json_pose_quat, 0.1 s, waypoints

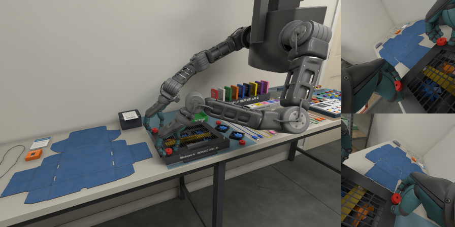R 653 94 865, 0 0 -100, 99 15 0, 33, tips 16 23 125, 21 71 125, 4 70 125, -12 71 122. L 607 291 865, 0 0 -100, -100 1 0, 32, tips 15 -23 125, 21 -70 126, 4 -71 126, -13 -70 121. Base. Camera 661 940 1292, -10 -92 -38, -99 13 -6
{"right": {"position": [0.653, 0.094, 0.865], "rotation": [0.002, 0.651, 0.759, -0.001], "gripper": 0.033, "thumb": [0.016, 0.023, 0.125], "index": [0.021, 0.071, 0.125], "middle": [0.004, 0.070, 0.125], "ring": [-0.012, 0.071, 0.122]}, "left": {"position": [0.607, 0.291, 0.865], "rotation": [0.000, 0.702, -0.712, -0.002], "gripper": 0.032, "thumb": [0.015, -0.023, 0.125], "index": [0.021, -0.070, 0.126], "middle": [0.004, -0.071, 0.126], "ring": [-0.013, -0.070, 0.121]}, "base": [0.000, 0.000, 0.000]}

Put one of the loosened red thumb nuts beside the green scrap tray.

{"right": {"position": [0.650, 0.100, 0.866], "rotation": [0.001, 0.650, 0.760, -0.001], "gripper": 0.032, "thumb": [0.013, 0.024, 0.124], "middle": [0.004, 0.071, 0.125], "ring": [-0.012, 0.070, 0.121]}, "left": {"position": [0.606, 0.298, 0.866], "rotation": [-0.001, 0.703, -0.711, -0.003], "thumb": [0.018, -0.024, 0.125], "index": [0.021, -0.070, 0.125], "middle": [0.003, -0.070, 0.125]}, "base": [0.000, 0.000, -0.001]}
